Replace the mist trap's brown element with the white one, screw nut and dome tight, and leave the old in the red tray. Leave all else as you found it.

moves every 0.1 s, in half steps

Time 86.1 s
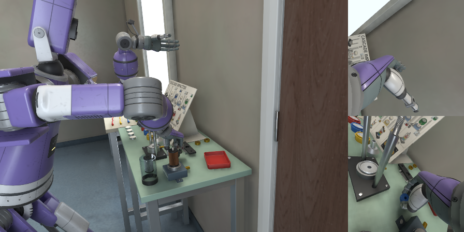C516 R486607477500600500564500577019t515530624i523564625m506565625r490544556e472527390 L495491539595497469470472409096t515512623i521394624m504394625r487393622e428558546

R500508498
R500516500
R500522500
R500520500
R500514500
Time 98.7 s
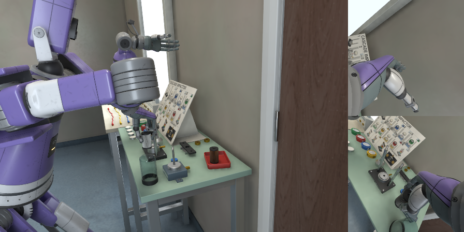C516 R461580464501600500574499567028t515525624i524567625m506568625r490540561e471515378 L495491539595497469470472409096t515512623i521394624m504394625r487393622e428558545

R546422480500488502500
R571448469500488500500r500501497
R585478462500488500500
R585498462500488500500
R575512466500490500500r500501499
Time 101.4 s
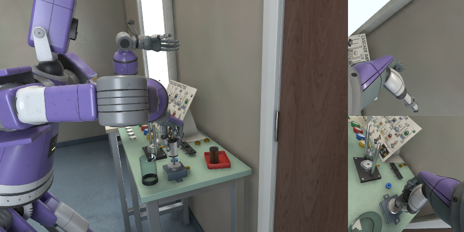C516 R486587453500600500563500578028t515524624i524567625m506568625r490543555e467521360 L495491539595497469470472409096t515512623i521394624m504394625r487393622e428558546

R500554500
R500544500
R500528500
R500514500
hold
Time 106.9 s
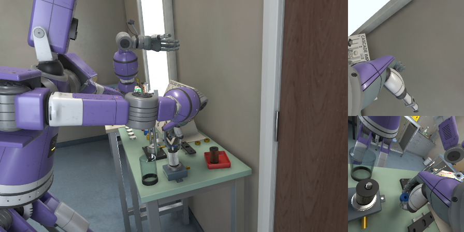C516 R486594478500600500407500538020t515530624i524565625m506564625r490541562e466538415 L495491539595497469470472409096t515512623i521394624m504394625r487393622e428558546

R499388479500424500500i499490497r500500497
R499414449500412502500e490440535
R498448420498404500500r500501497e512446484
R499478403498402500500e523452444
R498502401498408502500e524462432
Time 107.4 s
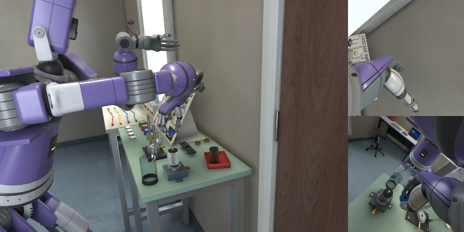C516 R486575463501600501409501459020t515530624i524565625m506564625r490541557e467522417 L495491539595497469469472409096t515512623i521394624m504394625r487393622e428558546

R497524430498428502500r500501499e515484450
R499534467498452502500e505506485
R500528490498474502500e500514498
hold
hold
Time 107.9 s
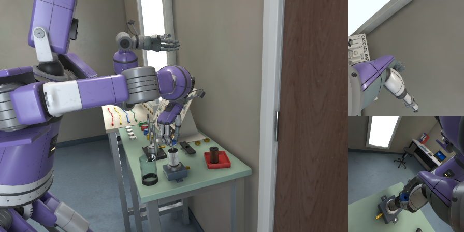C516 R486581453500600500432500427020t515530624i524565625m506564625r490542556e469522411 L495491539595497469470472409096t515512623i521394624m504394625r487393622e428558546

hold
hold
R500500500
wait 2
R500504500
R502508502
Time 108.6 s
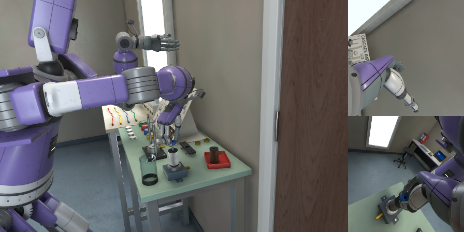C516 R486581453500600500431500427020t515530624i524565625m506564625r490542556e469522411 L495491539595497469470472409096t515512623i521394624m504394625r487393622e428558546

R502510502
R500510502
R500512500
R500512500
Re500510500
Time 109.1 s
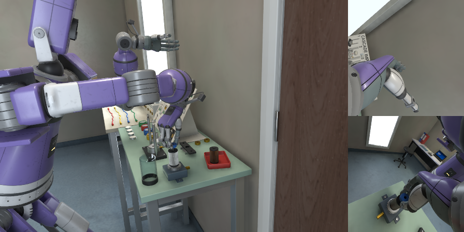C516 R486584453500600500431500427020t515530624i524565625m506564625r490542556e469524412 L495491539595497469470472409096t515512623i521394624m504394625r487393622e428558546

hold
hold
hold
R500502500
R500504500
R500508500
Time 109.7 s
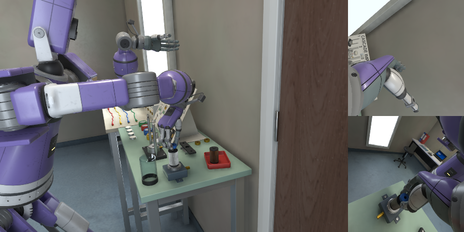C516 R486585453500600500431500427020t515530624i524565625m506564625r490542556e469525411 L495491539595497469470472409096t515512623i521394624m504394625r487393622e428558546

R500508500500502500500
R500506500500514500500
R500502500500530500500
R502502498500562500500
R502502498500590500500e510512455
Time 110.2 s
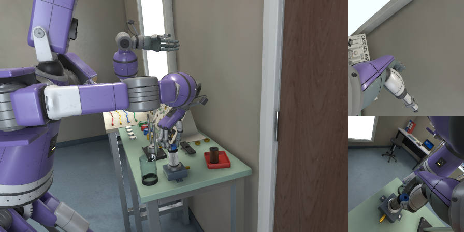C516 R486585453500600500411500453019t514530624i524564625m506564625r490542556e469527409 L495491539595497469470472409096t515512623i521394624m504394625r487393622e428558546

R502502498500604500500
R502502498500608500500
R501502496500610500500e509508397
R501502496502608498500
R501502496502608500500e493496384
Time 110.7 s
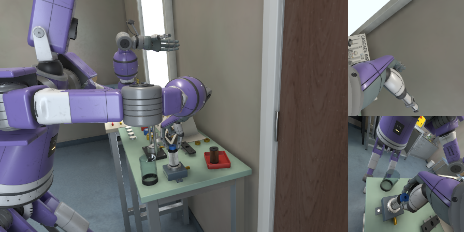C516 R486585453501600500412501548019t514530624i524564625m506564625r490542556e472529386 L495491539595497469469472409096t515512623i521394624m504394625r487393622e428558545

R501502496502608500500
R501502496500608500500
R499502496500606500500e477466411
R498500498502594500500e480446436
R498502498502582500500t504517494r499501499e484430464
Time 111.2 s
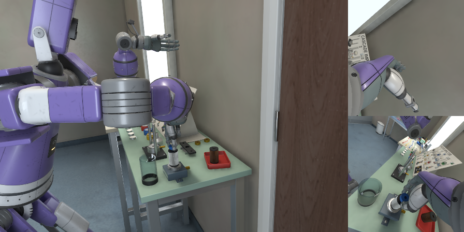C516 R486585453500600499478501598019t514530624i524564625m506565625r490542556e468522363 L495491539595497469469472409096t515512623i521394624m504394625r487393622e428558545

R498502498500576500500
R498502498500566500500
R497502497500560500500e493450505
R497502497500558500500e497496493 Le500500502
R494502499500564500500e503548486
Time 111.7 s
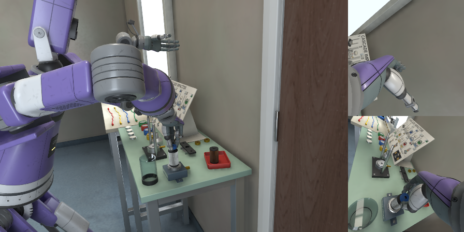C516 R486586453500600500538500593019t514530624i524565625m506565625r489543556e466509362 L495491539595497469470472409096t515512623i521394624m504394625r487393622e428558546

R496502499500584500500e510576494
R496502499500600500500t505516495m499490496
R498500502498604498500
R498500502498606500500
R498500502498608500500e523516597
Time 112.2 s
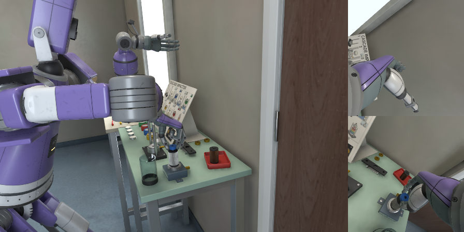C516 R486586453499600501598501520019t516530624i524565625m505564625r489543556e470522371 L495491539595497469470472409096t515512623i521394624m504394625r487393622e428558546

R498500502498608500500e517504604
R497500503498606500500e510508603
R497500503498608500500e502494601
R499500504498606500500e496490591
R499500504498606500500t502517495i498489497m500492497
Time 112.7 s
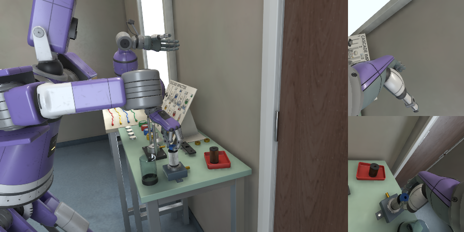C516 R486586453501600501571500430019t516530624i524565625m505564625r489543556e472522396 L495491539595497469470472409096t515512623i521394624m504394625r487393622e428558546

R500500502498608502500e491518566
R500500502498592502500e491504557
R500500502498550500500
R500500502500516500500
hold
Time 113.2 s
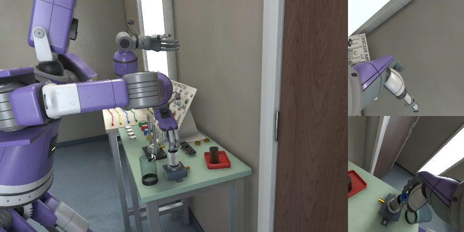C516 R486586453500600500526500403019t515530624i524565625m505564625r489543556e470524407 L495491539595497469470472409096t515512623i521394624m504394625r487393622e428558546

hold
Rt501510497i499494498m500495498
Rt500502500i500499500m500499500
R500500502500498500500t500499500i500501500m500501500
R500500500500496500500t500498500i500501500m500501500
R500500498500486500500t500498500i500502500m500502500
R501500496500472500500t500497500i500502500m500502500
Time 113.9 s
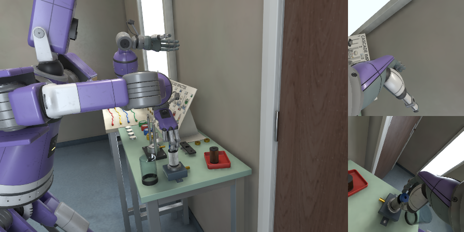C516 R486585453500600500531500405024t515527624i525567625m505566625r489543556e470524406 L495491539595497469470472409096t515512623i521394624m504394625r487393622e428558546

R501500496500440500500t500495500i500504500m500505500r500499503e506494464
R500500498500410500500i499503500r501498506
R500500498500398500500m501503500r501497507
R500500498500396500500r500498506
R500498500500394502500i500501500r500499504e500470418
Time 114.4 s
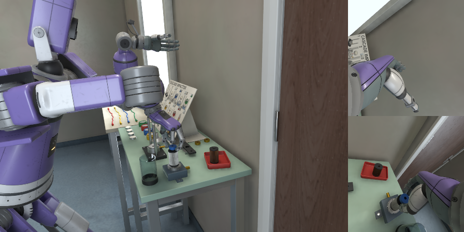C516 R486586453500600500589500454033t515523624i524571625m506571625r490540563e472519392 L495491539595497469469472409096t515512623i521394624m504394625r487393622e428558546

R500500500500394502500r500500503
R500500500500394500500e489476405
R500500500502392500500
R500500498502394500500e478486407
R500500498502396500500
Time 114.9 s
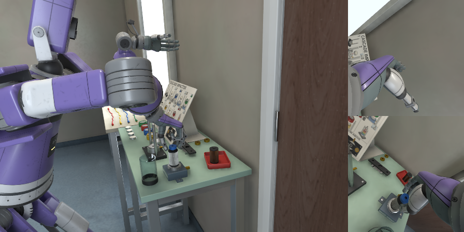C516 R486586453500600499587500549034t515523624i524572625m506571625r490540566e469514369 L495491539595497469469472409096t515512623i521394624m504394625r487393622e428558546

R500498500500408502500
R504498501500422502500e487472475
R504500499502428502500
R504500499502434500500
R504498501502440498500e502524492
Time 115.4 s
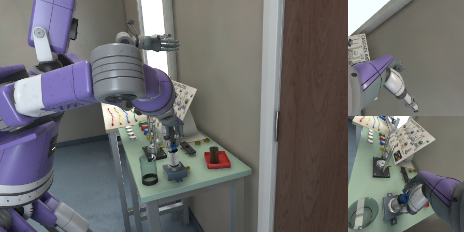C516 R486585453500600499531501595034t515523624i524572625m506571625r490540566e466509362 L495491539595497469470472409096t515512623i521394624m504394625r487393622e428558546

R502500502500440500500e505568485
R500502500500432500500e509600496
R500502498500418500500
R500500498500406500500
R500500502500398500500
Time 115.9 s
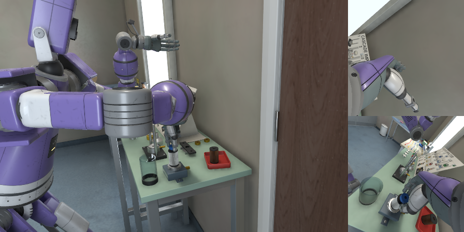C516 R486585452500600500465500594034t515523624i524572625m506571625r490540566e468528365 L495491539595497469470472409096t515512623i521394624m504394625r487393622e428558546

R499500504500392500500
R500500502500394500500
R500502500500394500500e513494607
R500502500498394498500
R502500500499392496500e499482606
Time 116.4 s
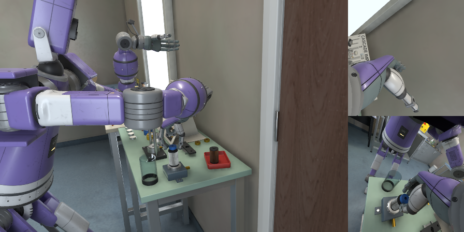C516 R486586453499600501405499531034t515523624i524572625m506571625r490540566e472531391 L495491539595497469470472409096t515512623i521394624m504394625r487393622e428558546

R500500500497392497500
R502498500497390497500
R502500500497392495500
R502500500499404496500e491472541
R502500498498444498500
